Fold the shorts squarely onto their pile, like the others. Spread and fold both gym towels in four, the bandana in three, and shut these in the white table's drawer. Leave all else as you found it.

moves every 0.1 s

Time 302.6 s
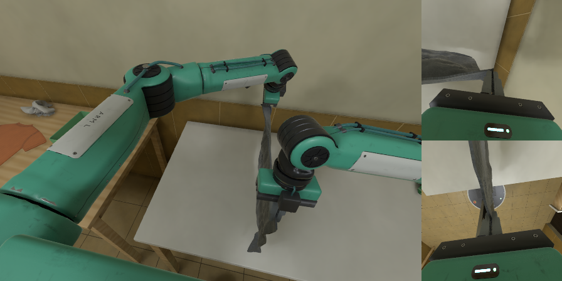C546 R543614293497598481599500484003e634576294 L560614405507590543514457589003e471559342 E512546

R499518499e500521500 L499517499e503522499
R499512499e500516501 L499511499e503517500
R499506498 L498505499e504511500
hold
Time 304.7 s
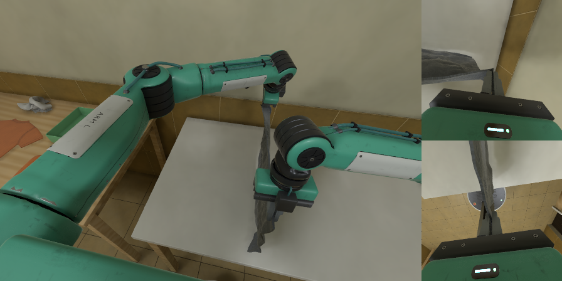C546 R541615293497598482599500483003e633577296 L560615405507590543515456589003e471561343 E512546

R489515501502501500500 L496515502500501499500
R486516502502501499500 L493516502500501499500
R482516503502501499500 L488516503500501500500
R477516504501501500500 L481516504
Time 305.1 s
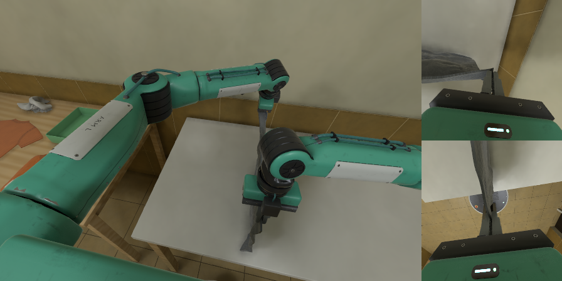C546 R535622295498599485598499482003e628581299 L557622406508590542517457589003e468565343 E512546

R475515504 L475515505499500500500e484507504
R474515505 L472514506e481505504
R474515505 L472513506499500500500
R476516504 L474515505499500500500
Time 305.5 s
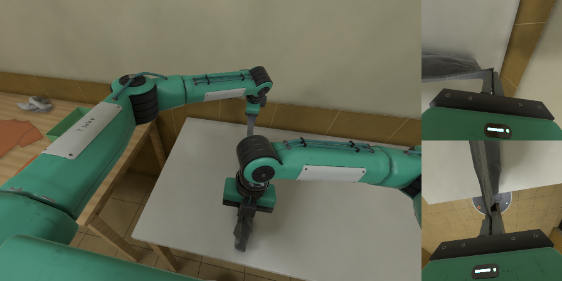C546 R525629297498599485598499482003e618586304 L547629409508591541517459589003e459567345 E512546

R477517504500500499500 L477517504499500500500
R478518503 L479518504499500500500
R478518503500500499500 L479517505499500500500
R479519504500500498500 L479518504499500501500
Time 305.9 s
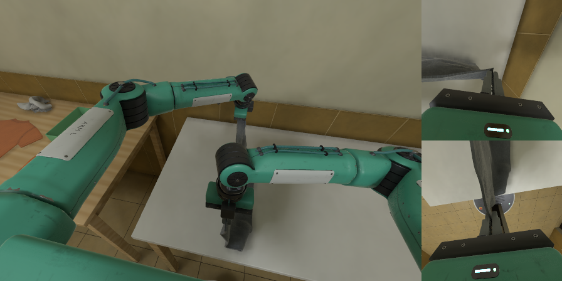C546 R516637300499599484598498482003e608591308 L537637411508592539517461590003e452572345 E512546

R479519504 L479518504499499501500e493508500
R480520503500500499500 L480519504499500500500
R480520503500501499500 L480519504499500500500
R480519503500501499500 L481519503499500500500
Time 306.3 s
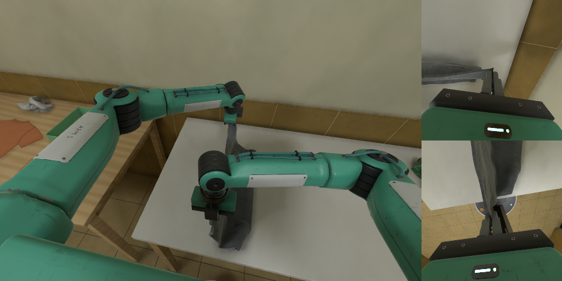C546 R507646302502599484598495482003e599596310 L528646413507593536517463591003e446576345 E512546

R479519503500500499500 L480518504499500500500
R480520503500500499500 L480519504498500500500
R480520503500500499500 L481519504
R480520503500500499500 L480520504499500500500e495509499
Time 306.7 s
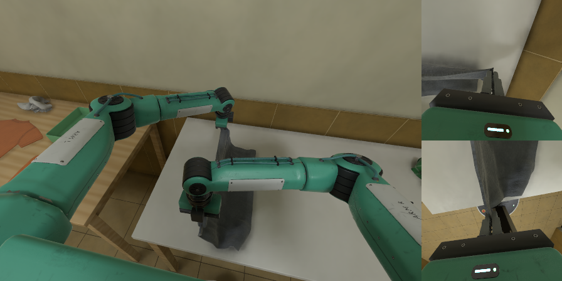C546 R498655304503599484598494482003e589600311 L520655415507594534517465592003e441581344 E512546

R480520503500500499500 L480519503499500501500
R480519503500500499500 L481518504
R481519503500500499500 L481519503499499500500
R481520503 L481519503498500500500
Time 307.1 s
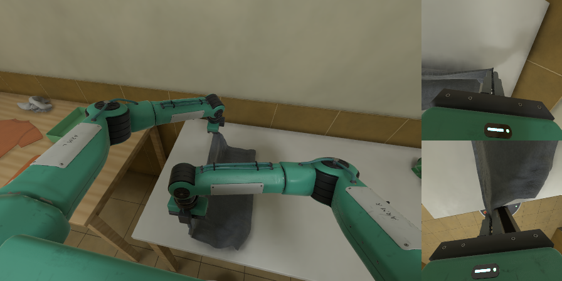C546 R490664306505598483598492482003e579604311 L511664417506595532517467593003e438585343 E512546

R481520503500500499500 L482519504
R481519503 L481519504499500501500
R480519504500500499500e476505498 L481518504
R480519503500500498500 L481518503499499500500
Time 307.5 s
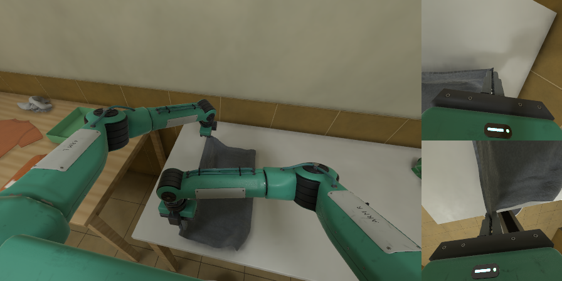C546 R481673308507598483598490482003e569608310 L502673419506595530518470594003e435589341 E512546

R480518503500500497500 L481518503498500500500
R481518503500500496500 L482517504498500500500
R483516503500500496500 L483516503498500501500
R485514502499500497500 L485513502
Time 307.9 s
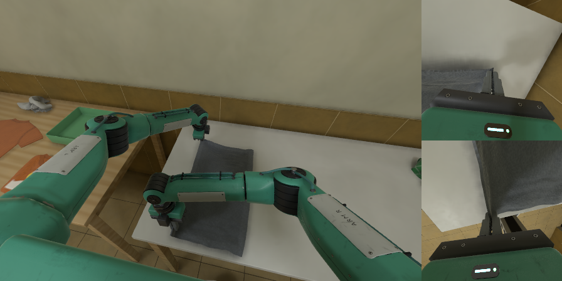C546 R473681309513598482597484482003e557610308 L494681421505596526518473595003e435594340 E512546

R487512502499500497500 L488510502499500500500e506504500
R489509501 L490508501e506504500
R492506500500500498500 L493505501e506505500
R495504500 L495504500500500501500e507506500
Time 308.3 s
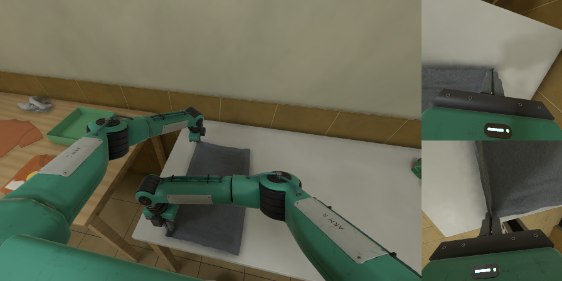C546 R468686311516597481596481482003e549612306 L489686422505597525518474595003e435596339 E512546

R497502499 L497501500
R500501499 L500500499500500500500
hold
hold
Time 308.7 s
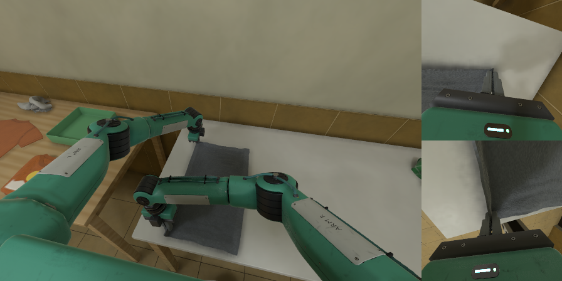C546 R467687311516597481596480482003e547612305 L488687423505597525518475595003e435596339 E512546

hold
R498498499501500500540 L500498499
R497496500501500500540
R497495500500500500532
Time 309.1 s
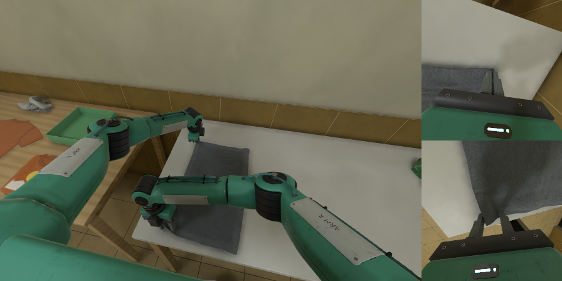C546 R466686311516597482596480482045e547611305 L488687423505597525518475595003e435596339 E512546

R497495500
hold
hold
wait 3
R502499498
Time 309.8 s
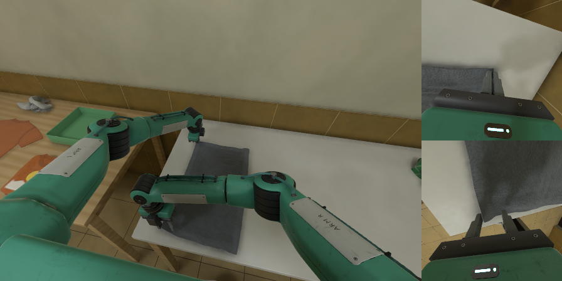C546 R465685311516597482596480482045e546611305 L488687423505597525518475595003e435596339 E512546

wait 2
R501499499
hold
R501496499500500500494
R504479501
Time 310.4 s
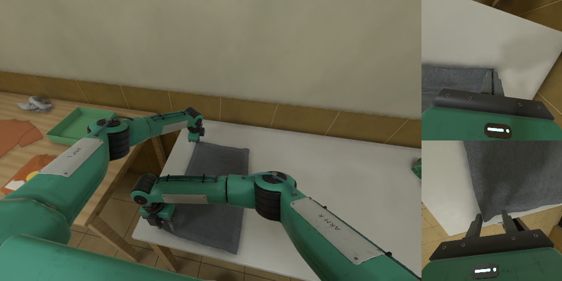C546 R466685311517597482596480482039e546611305 L488687423505597525518475595003e435596339 E512546

R507462504e510482512
R512463506500497500500e513480513
R516473507500494501500
R521480510501491502500
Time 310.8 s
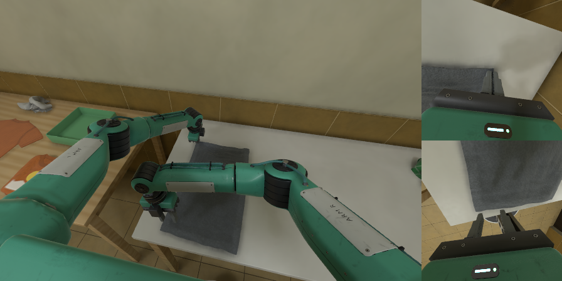C546 R470671314517597482597481487039e553604310 L488687423505597525518475595003e435596339 E512546

R527483513501488502497
R533485515500487502500
R537487516500487503500
R541489517500486503500
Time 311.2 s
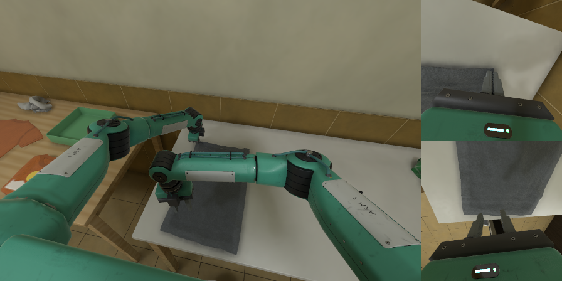C546 R484664321515598486599485505039e567599314 L488687423505597525518475595003e435596339 E512546

R544490519501486502500e541485504
R545491520501487502500e541485502
R545493520500487502500e541487499
R544495520500487503500e539488497
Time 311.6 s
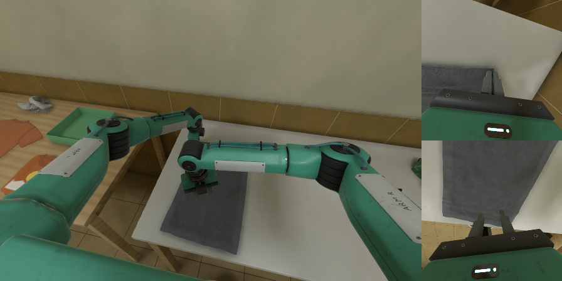C546 R503661330514599490596489526036e585593315 L488687423505597525518475595003e435596339 E512546

R542497519501487503500
R540498518501488502500
R539499518500488502500
R537499518500489502500
